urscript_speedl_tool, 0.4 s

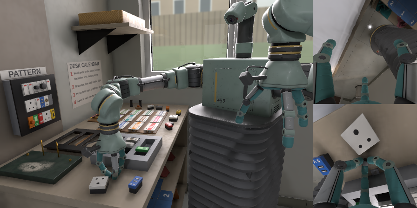R -151 381 589, 0 100 0, -40 0 92, 12, tips 0 -13 146, 13 7 147, -12 7 147. L 269 170 438, 0 100 0, -71 0 70, 142, tips 0 82 147, 71 -41 147, -71 -41 147. Base. Camera 398, -1 24 97, 100 3 0

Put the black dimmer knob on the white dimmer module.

speedl(in_tool([0.000, 0.000, -0.014, 0.00, 0.00, 0.00]), a=5) # right
rq_move(255) # right
set_thumb([0.000, 0.000, 0.000]) # right
set_index([0.000, 0.000, 0.000]) # right
set_middle([0.000, 0.000, 0.000]) # right
speedl(in_tool([0.000, 0.000, 0.000, 0.00, 0.00, 0.00]), a=5) # left
rq_move(0) # left
set_thumb([0.000, 0.000, 0.000]) # left
set_index([0.000, 0.000, 0.000]) # left
set_middle([0.000, 0.000, 0.000]) # left
set_base([0.000, 0.000, 0.000])
